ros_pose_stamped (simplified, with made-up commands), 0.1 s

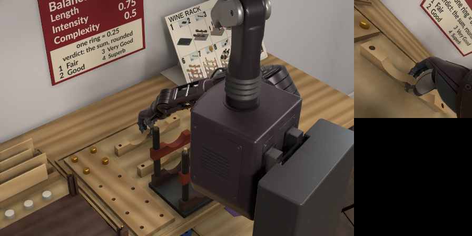R 598 -331 42, 1 0 -100, 98 -21 1, 20, tips 13 22 105, 20 55 106, 5 55 106, -8 34 56, -18 33 50. Base. Camera -387 739 1209, 50 -62 -61, -78 -62 -1
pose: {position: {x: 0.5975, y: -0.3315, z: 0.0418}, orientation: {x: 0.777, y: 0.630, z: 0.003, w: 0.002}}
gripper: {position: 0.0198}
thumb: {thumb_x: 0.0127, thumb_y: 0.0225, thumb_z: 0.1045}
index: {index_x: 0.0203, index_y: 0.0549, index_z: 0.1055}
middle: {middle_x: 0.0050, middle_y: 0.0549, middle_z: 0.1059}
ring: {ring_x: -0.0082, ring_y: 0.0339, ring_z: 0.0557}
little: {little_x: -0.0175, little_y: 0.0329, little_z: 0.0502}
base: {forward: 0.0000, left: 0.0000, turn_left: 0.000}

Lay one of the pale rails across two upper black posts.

pose: {position: {x: 0.5973, y: -0.3318, z: 0.0419}, orientation: {x: 0.777, y: 0.630, z: 0.003, w: 0.002}}
gripper: {position: 0.0044}
thumb: {thumb_x: 0.0132, thumb_y: 0.0269, thumb_z: 0.1035}
index: {index_x: 0.0202, index_y: 0.0521, index_z: 0.1053}
middle: {middle_x: 0.0050, middle_y: 0.0524, middle_z: 0.1044}
ring: {ring_x: -0.0082, ring_y: 0.0339, ring_z: 0.0558}
little: {little_x: -0.0173, little_y: 0.0329, little_z: 0.0502}
base: {forward: -0.0001, left: 0.0000, turn_left: 0.000}
